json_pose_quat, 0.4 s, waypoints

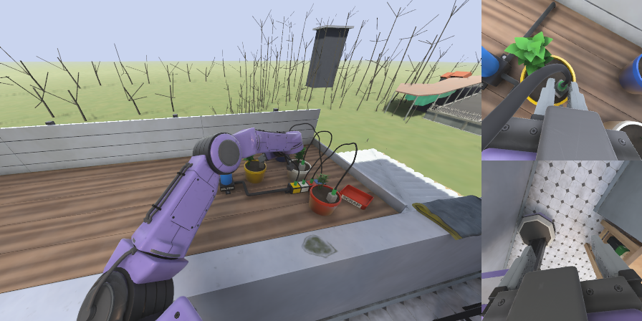R 406 -423 374, 0 0 -100, 0 -100 0, 94. L 688 415 131, 20 67 -71, 96 -28 0, 24. Base. Head 41 33. Camera 117 59 549, 63 56 -54, 66 -75 0
{"right": {"position": [0.406, -0.423, 0.374], "rotation": [0.000, -1.000, 0.000, 0.000], "gripper": 0.094}, "left": {"position": [0.688, 0.415, 0.131], "rotation": [0.227, -0.741, -0.555, -0.304], "gripper": 0.024}, "base": [0.000, 0.000, 0.000], "head": [0.724, 0.575]}

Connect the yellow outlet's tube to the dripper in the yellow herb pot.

{"right": {"position": [0.407, -0.423, 0.374]}, "left": {"position": [0.688, 0.386, 0.141], "rotation": [0.217, -0.740, -0.551, -0.319]}, "head": [0.721, 0.575]}
